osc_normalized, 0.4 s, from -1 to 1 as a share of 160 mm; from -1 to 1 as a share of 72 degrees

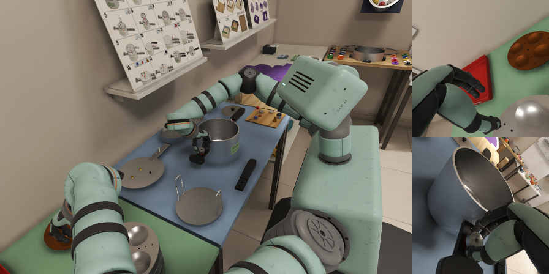R 527 -124 113, -1 1 -100, -33 -94 0, 19, tips 12 23 105, 21 54 105, 5 56 105. L 539 388 216, 0 0 -100, -91 -42 0, 44, tips 12 -11 105, 17 -67 105, 3 -68 105. Base. Camera 115 512 685, 43 -71 -56, -87 -49 -5

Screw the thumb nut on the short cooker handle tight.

[-0.005, 0.000, 0.002, -0.001, 0.002, -0.659, 0.90, 0.000, 0.000, 0.000, 0.000, 0.000, 0.000, 0.000, 0.000, 0.000, 0.000, 0.000, 0.000, 0.000, 0.000, 0.000, -0.09, 0.000, 0.000, 0.000, 0.000, 0.000, 0.000, 0.000, 0.000, 0.000, 0.000, 0.000, 0.000]
